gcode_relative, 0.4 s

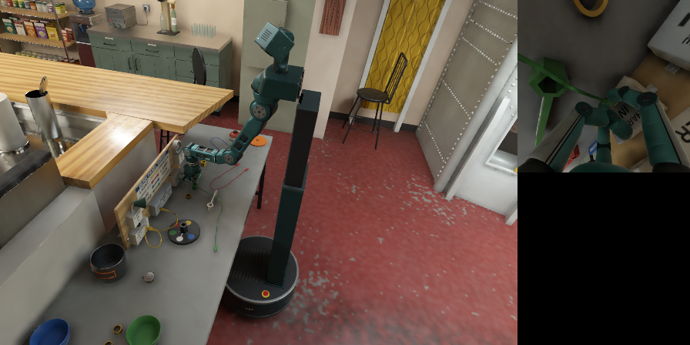R 532 -73 39, 50 1 -86, 86 3 50, 20, tips 0 29 104, 13 7 148, -10 6 146. Base. Camera -126 1289 1269, 12 -78 -61, -97 -21 8

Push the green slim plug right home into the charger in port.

G91 G1 X2.2 Y-0.1 Z0.0 A0.0 B0.0 C0.0 S5.6
